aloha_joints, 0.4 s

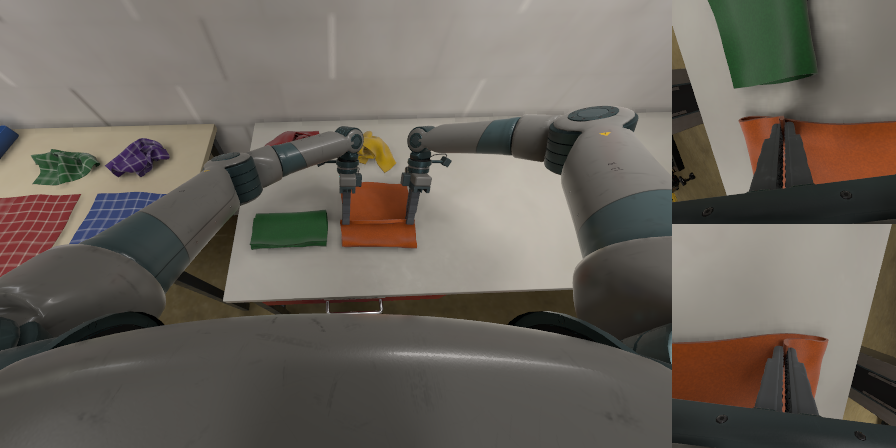R joints 76 32 -114 76 111 -82 -50, 504 -250 849, -57 1 -82, -82 2 57, 4. L joints 59 2 -82 57 88 -99 -35, 506 -35 846, -57 1 -82, 82 -1 -57, 4. Torso joints 841. Base. Head 0 62. Camera 122 -2 1546, 47 0 -88, 0 -100 0
[1.035, 0.032, -1.429, 1.002, 1.543, -1.732, -0.614, 0.03, 1.322, 0.553, -1.984, 1.319, 1.931, -1.434, -0.872, 0.03, 0.841, 0.000, 0.000, 0.000, 0.000, 1.082]

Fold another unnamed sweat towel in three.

[1.035, 0.025, -1.428, 0.983, 1.548, -1.738, -0.625, 0.19, 1.321, 0.552, -1.983, 1.316, 1.932, -1.436, -0.875, 0.19, 0.841, 0.000, 0.000, 0.000, -0.001, 1.081]
